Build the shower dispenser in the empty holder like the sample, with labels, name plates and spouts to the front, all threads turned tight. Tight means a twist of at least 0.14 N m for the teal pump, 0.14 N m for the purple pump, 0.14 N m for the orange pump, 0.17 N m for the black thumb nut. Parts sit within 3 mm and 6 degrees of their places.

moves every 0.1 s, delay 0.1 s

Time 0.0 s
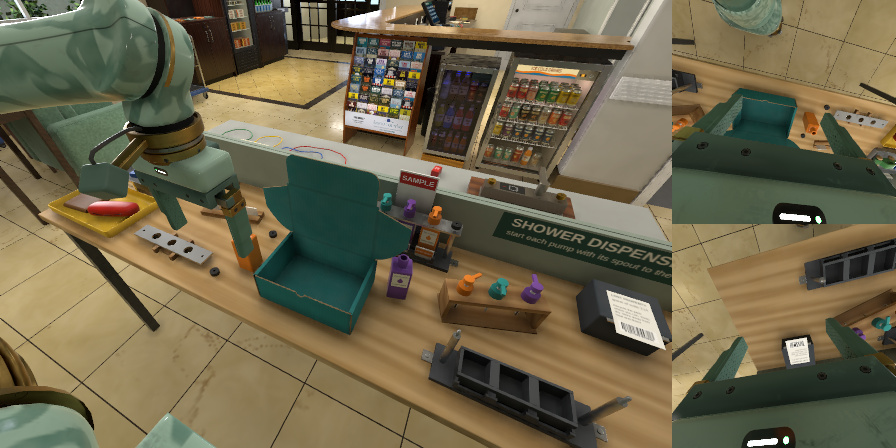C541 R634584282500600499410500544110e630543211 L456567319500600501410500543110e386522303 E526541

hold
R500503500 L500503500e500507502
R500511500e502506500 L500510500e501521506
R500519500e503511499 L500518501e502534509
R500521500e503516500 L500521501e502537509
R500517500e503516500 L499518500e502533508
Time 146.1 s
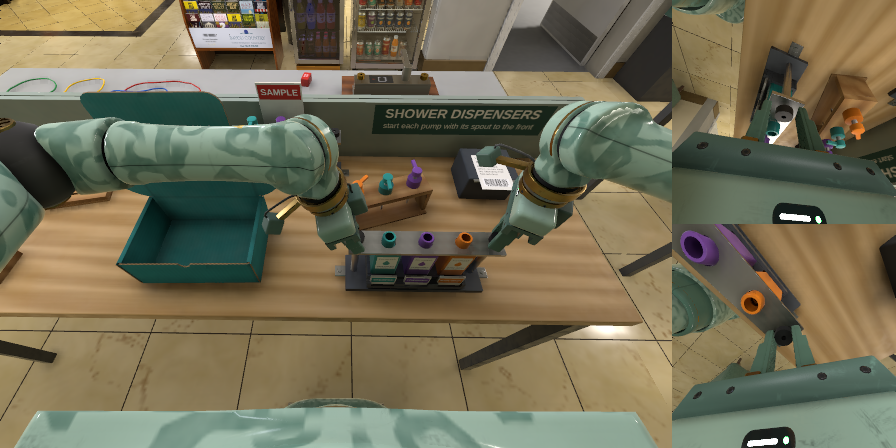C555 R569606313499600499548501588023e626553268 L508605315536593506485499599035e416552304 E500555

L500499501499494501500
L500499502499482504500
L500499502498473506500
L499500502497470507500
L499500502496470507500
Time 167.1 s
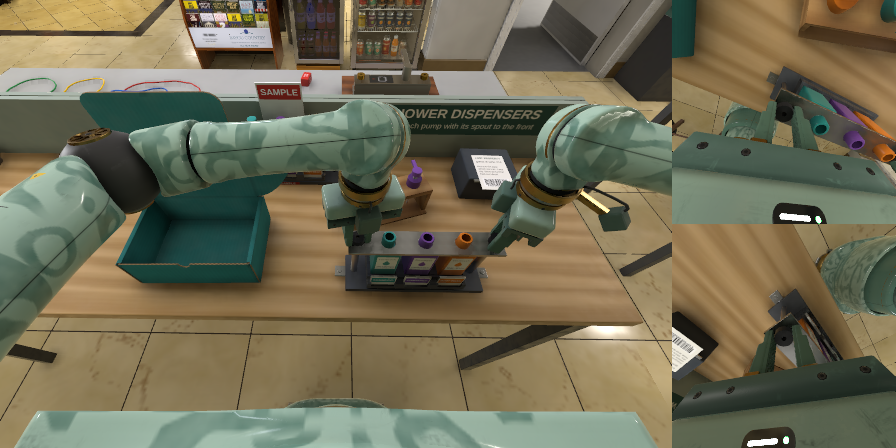C555 R569607313500600500439500421024e626545269 L508606315500600501600500499023e436559305 E500555

R500499500500558501500 L500499499500558500500
R500499500500558501500 L500499499500558500500
R500499500500558501500 L500499499500559500500
R500499500500559501500 L500499499500559500500e505518493
R500499500500559501500 L500499499500558500500
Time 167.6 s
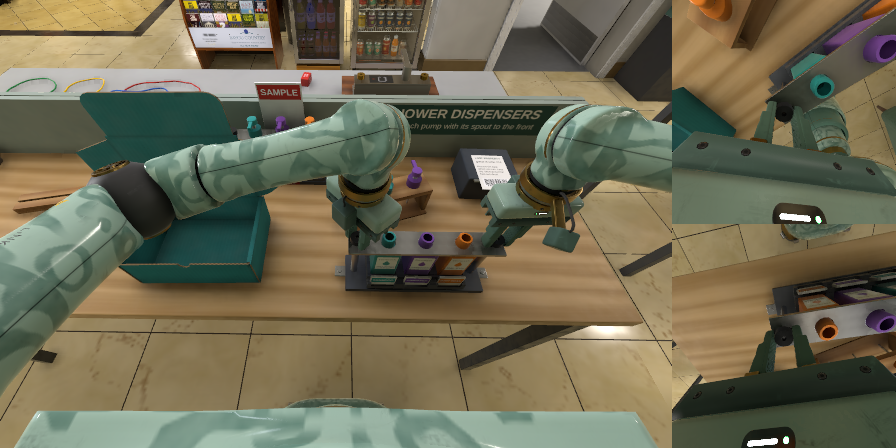C555 R569607313500600500401500517024e626542270 L508606315500600501546500411023e438568302 E500555

R500499500501558501500 L500499499500558500500
R500499500501545501500 L500499499500546500500
R499499500501522501500 L500499499500523500500
hold
R499499500500501500500
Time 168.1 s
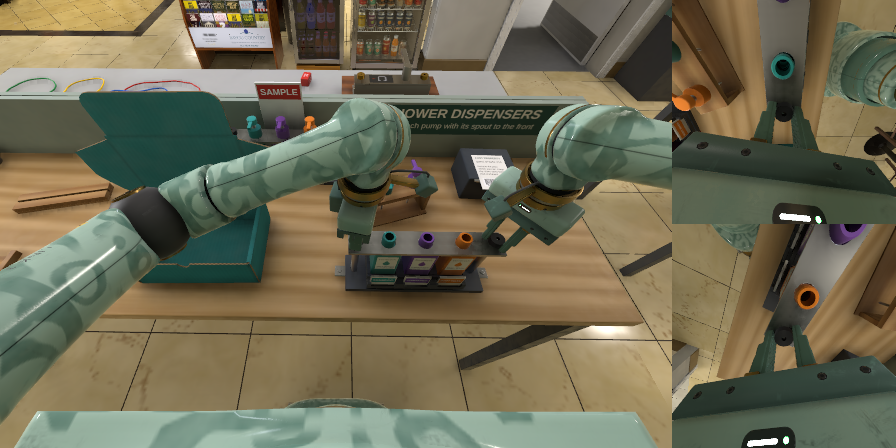C555 R569607313500600500439500579024e626541270 L508606315500600500474500404023e440573300 E500555

hold
hold
R500499500500499500511 L500499499500499500512
hold
hold
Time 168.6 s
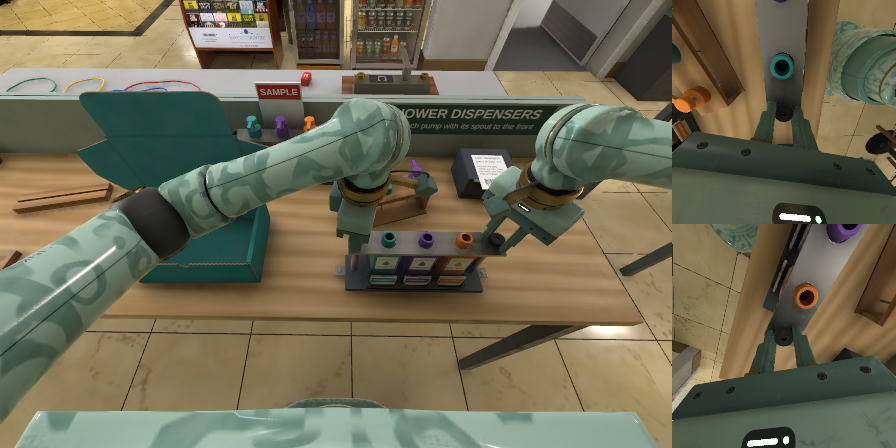C555 R569607313500600500439500579035e626541270 L508606314500600500474500403035e440572300 E500555

R499500499
R499500499500487500500 L500500500500487500500e500500500
R500500499501464500500 L500500500500464500500
R500499499501448500500 L499500500500448500500
R500499500500443499500 L499499500500443500500e494484507
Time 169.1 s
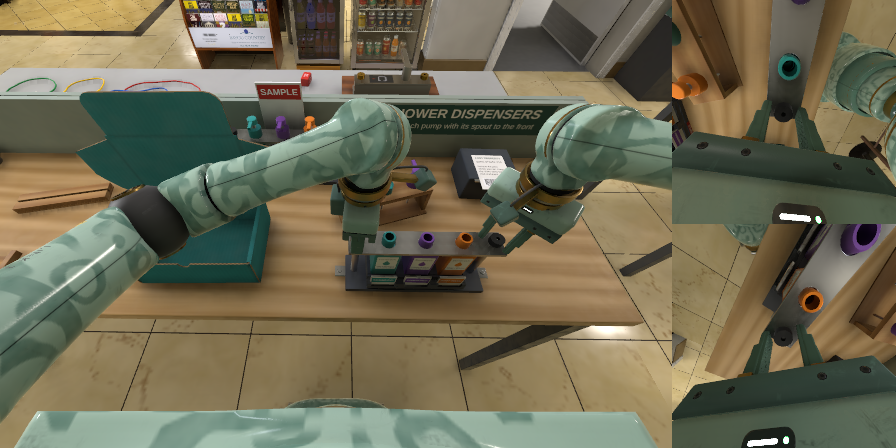C555 R569607313500600500416500554035e626542270 L508606315500600500509500400035e439569301 E500555

R500500500500442499500 L500499500500442500500
R500500500500442499500 L500500499500442500500
R500500499500442499500 L500500499500442500500e496485506
R499499499500441499500 L500499500500442500500
R500499500500441499500 L499499500500442500500
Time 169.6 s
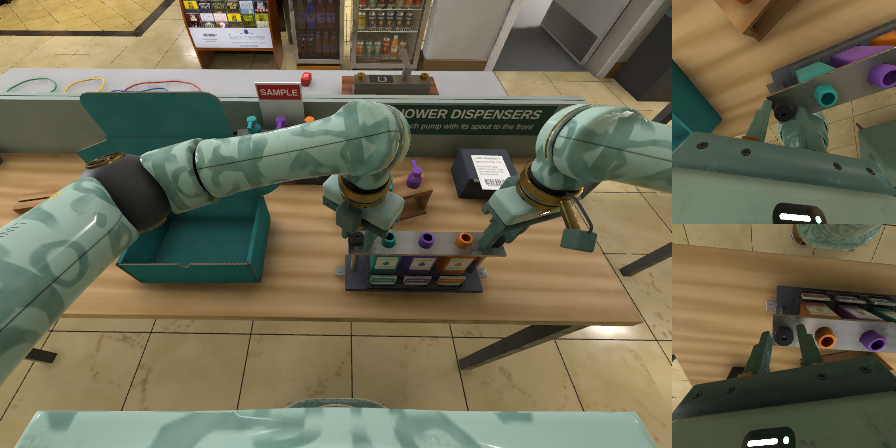C555 R569607313500600500413500451035e626545269 L508606315500600500592500460035e437561305 E500555

R500499500500442500500 L499499500500442500500e497485504
R500500499500442500500 L500499499500441500500
R500500499501442499500 L500500499500442500500
R500500500501442499500 L500500500500442500500
R500499500500442499500e500501500 L500499500499442500500
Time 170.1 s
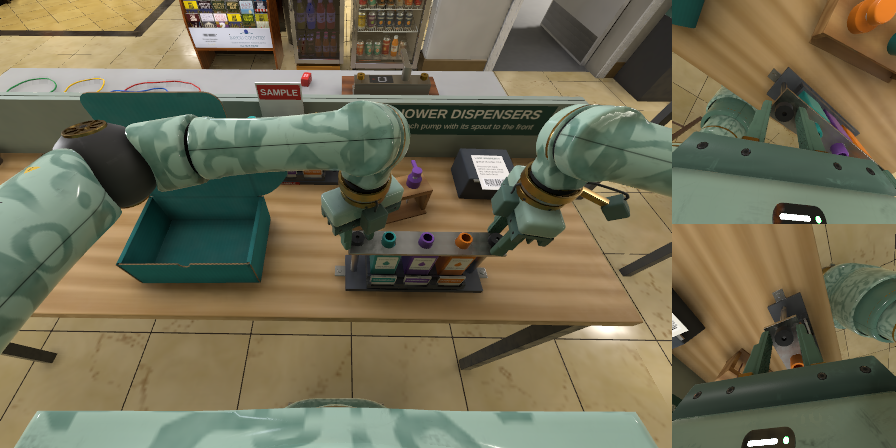C555 R569607313500600500502500400035e626547269 L508606315500600501578500563035e436551307 E500555

R500499500500442499500 L500499500499442500500
R500500499500441499500 L500500499500442500500e500487502
R500500499500441500500 L500500499500442500500
R500499499500442500500 L500499499500442500500
R500499500501442499500 L499499500500442500500
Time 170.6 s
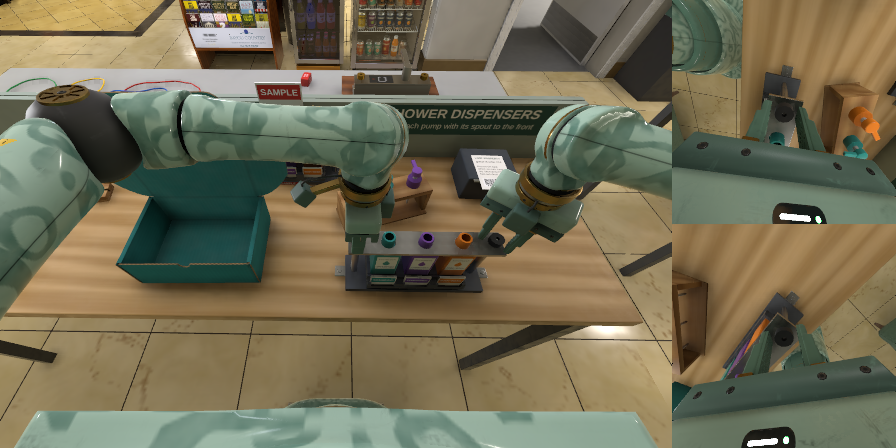C555 R569607313500600500590500456035e626549269 L508606315500600500481500598035e436543308 E500555

R500500500501442499500 L499499500500442500500
R500500499500455500500 L500500500500455500500
R500499499500478500500 L500500499500477500500
R500499500500494500465 L500499499499494500465
hold
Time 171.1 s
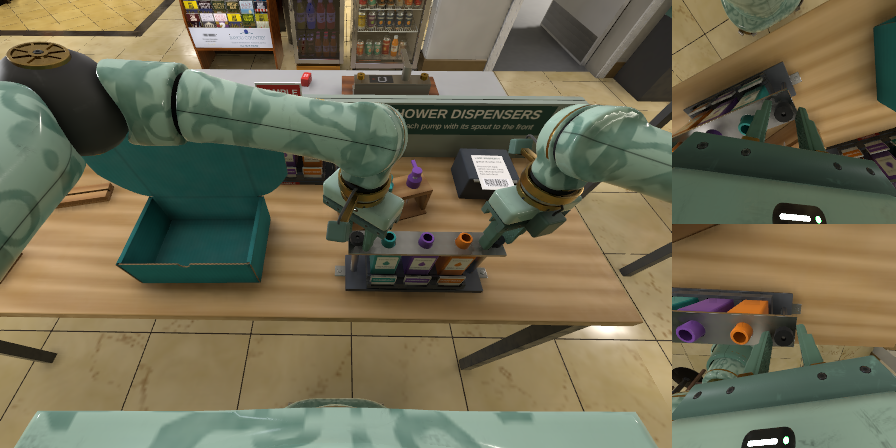C555 R569607313500600500596500527035e626551268 L508606315500600501420500560034e437537309 E500555

hold
hold
R500500500500514500500 L500499500500513500500
R500500500500536500500 L500499500500536500500
R500500500500552500500 L500499500500552499500e496519499
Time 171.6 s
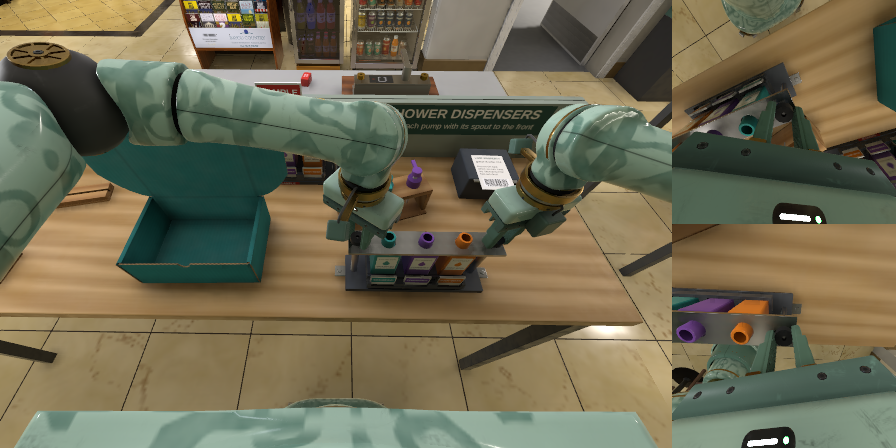C555 R569607313500600500599500513022e626550268 L508606315500600500429500571024e437539309 E500555

R500500500500558501500 L500499500500558499500
R500500500500559501500 L500499500500558499500
R500500500500559501500 L500499499500558500500
R500500500500558501500 L500499499500558500500
R500500500500558501500 L500499499500559499500e499519497
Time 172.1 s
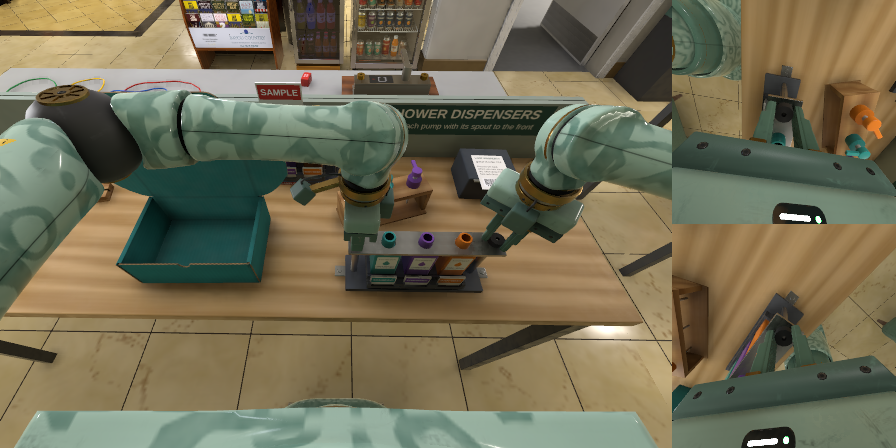C555 R569607313501600500560499420022e626548269 L508606315500600500527500596024e436548308 E500555

R500500500501559501500 L500499499500559499500
R500500500501559501500 L500499499500558500500
R500500500501558501500 L500499499500558500500
R500500500501558501500 L500499499500558499500e501518495
R500500500501558501500 L500499499500558499500
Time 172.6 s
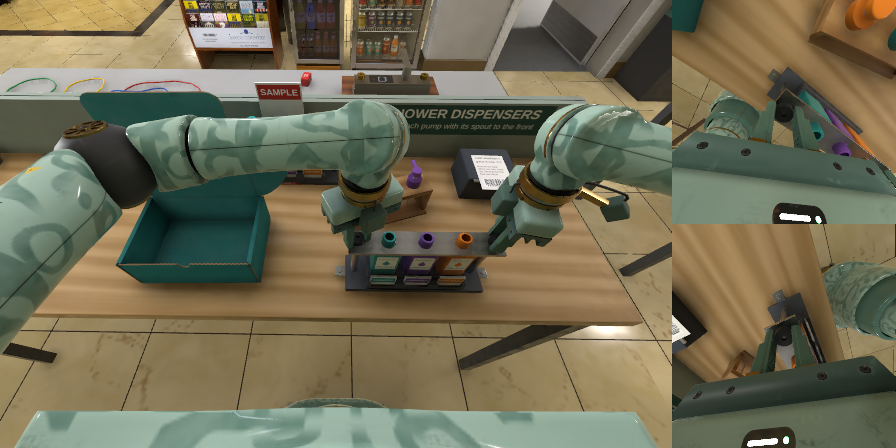C555 R569607313501600499457500410022e626545270 L508606315500600500598500521024e436557306 E500555

R500500500501559501500 L500499499500559499500
R500500500501558501500 L500499499500558499500e502518495
R500500500501558501500e501493500 L500499499500558499500
R500500500501558501500 L500499499500558499500
R500500500501558501500 L500499499500558500500
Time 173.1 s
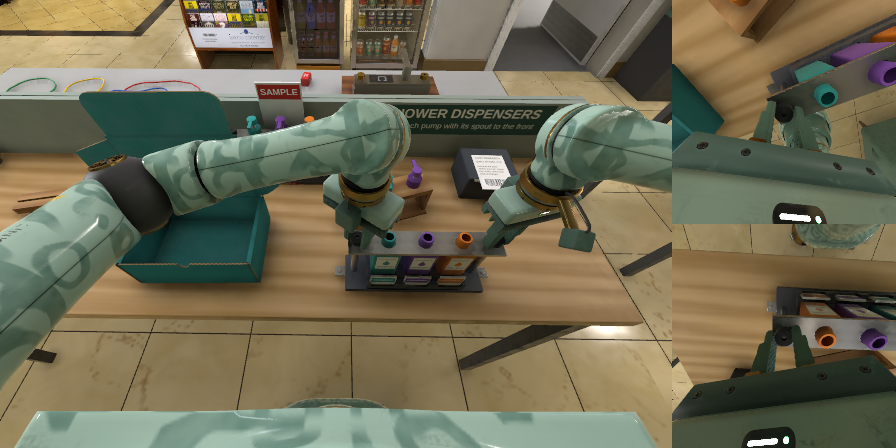C555 R569607313501600500400500495022e626542270 L508606315500600500564500423024e438566303 E500555

R500500500500559501500 L499499499500559500500e505517492
R500500500500559501500 L499499499500559500500
R500500500501545501500 L499499499500545500500
R500500500501522501500 L499499499500522500500
hold
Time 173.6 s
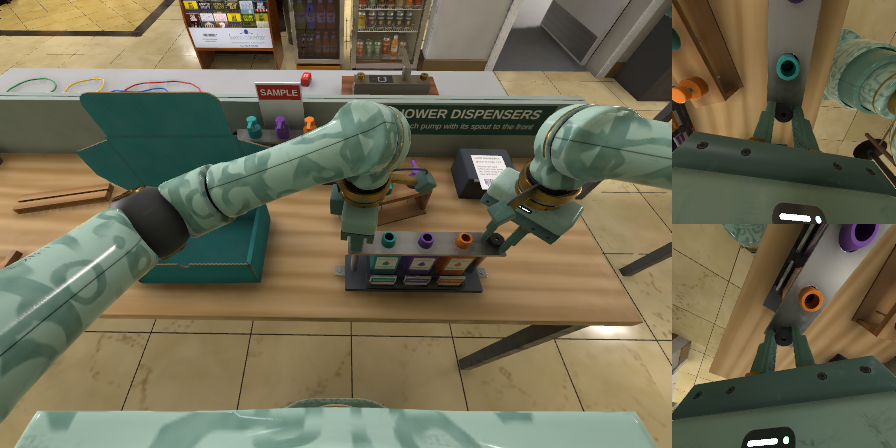C555 R569607313501600499437501578022e626541270 L508606315500600500476500403024e440573299 E500555

hold
R500500500501500500513 L499499499500500500511
hold
hold
hold
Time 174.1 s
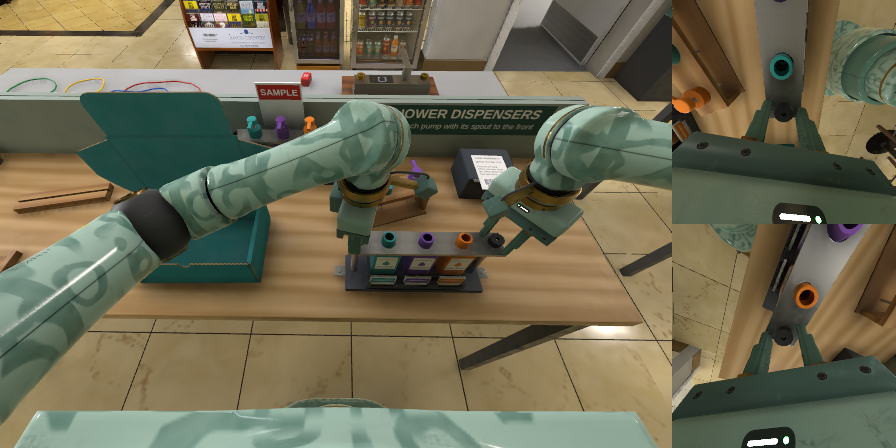C555 R569607313501600500439500579035e626541270 L508606315500600500474500404035e440573299 E500555

R499499500500496501500 L501500499500495500500
R499499500500476500500 L500500499500475500500
R500500499500454500500 L500499500500454500500e495489506
R500500499500443499500 L500499500500444500500
R500499500500442499500 L500499500500442500500
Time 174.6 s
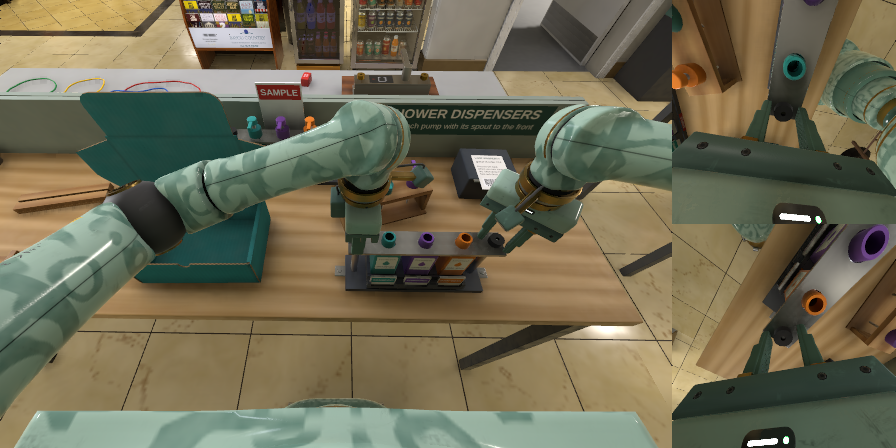C555 R569607313500600500410500545035e626542270 L508606314500600500519500402035e439568302 E500555

R499500499500442499500 L499500500500442500500e495485506
R500500499500442499500 L499500500500442500500
R500499500500442500500 L500499499500442500500
R500499500500442500500 L500499499500442500500
R500500500501441499500 L500500500500442500500e497486504
